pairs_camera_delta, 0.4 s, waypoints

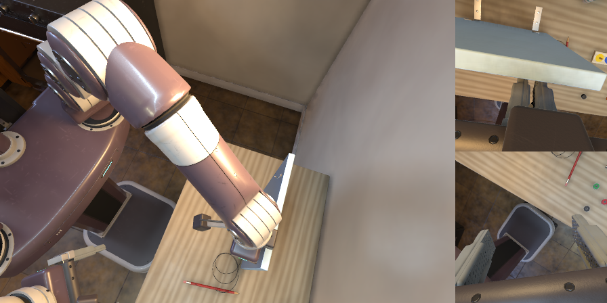R -230 233 465, 23 14 96, 35 91 -21, 94. L 49 192 551, 7 45 89, -32 85 -41, 9. Camera 882, 6 -42 -91

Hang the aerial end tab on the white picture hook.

R: position x=+0 y=+0 z=+0 | L: position x=+22 y=-109 z=+44 rotation rx=-0.7 ry=+2.0 rz=-1.2 grip=-9
